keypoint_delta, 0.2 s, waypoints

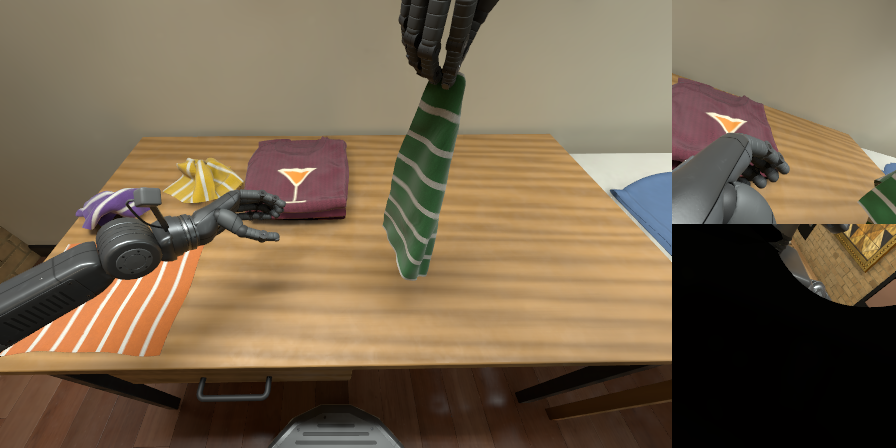R 119 120 317, 0 100 1, -67 1 -74, 0, tips 13 36 124, 21 48 125, 5 48 125, -13 47 122, -28 49 110. L -113 383 336, 93 37 0, 0 0 -100, 59, tips 15 -10 125, 21 -84 126, 4 -84 125, -13 -84 122, -28 -87 109. Base. Head 0 46. Camera 1374, 0 76 65, 100 0 0

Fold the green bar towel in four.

R501500500t504525490i499486494m500494497r500500500l500500500 L500500500500500495500500504t500500500i500500500m500500500r500500500l500500500
